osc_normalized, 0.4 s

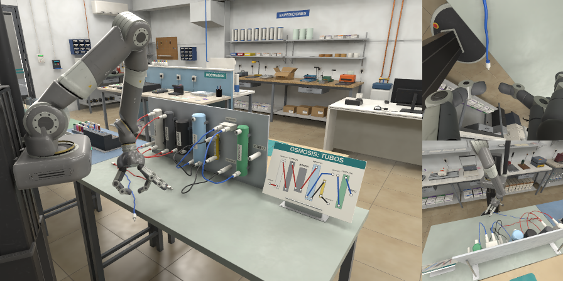R 307 92 94, -1 -33 -94, 98 -17 5, 23, tips 0 -24 158, 30 124 157, 0 22 160, -30 122 159. Base. Camera 224 -1013 670, 34 89 -31, 93 -36 -1

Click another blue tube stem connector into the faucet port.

[-0.074, 0.001, -0.304, -0.003, 0.005, 0.035, 0.70, 0.000, 0.000, 0.000, 0.000, 0.000, 0.000, 0.000, 0.000, 0.000, 0.000, 0.000, 0.000, 0.000, 0.000, 0.000]
